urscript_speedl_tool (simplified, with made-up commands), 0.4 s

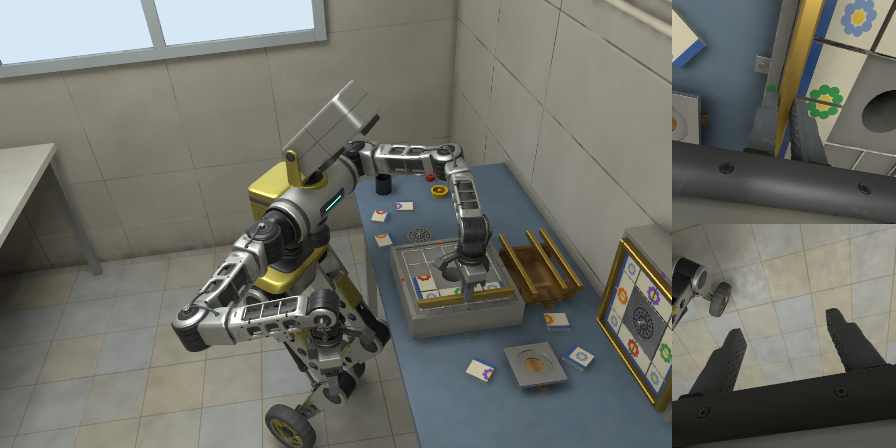R -84 998 757, 0 100 0, 11 0 -99, 74. L 260 1032 1016, 0 100 0, -13 0 99, 13. Base. Camera 1161, -5 61 79, 100 8 0

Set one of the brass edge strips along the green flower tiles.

right: speedl(in_tool([0.000, 0.000, 0.000, 0.00, 0.00, 0.00]), a=5)
right: rq_move(83)
left: speedl(in_tool([0.005, 0.005, 0.051, 0.00, 0.00, 0.00]), a=5)
left: rq_move(254)
set_base([0.000, 0.000, 0.000])
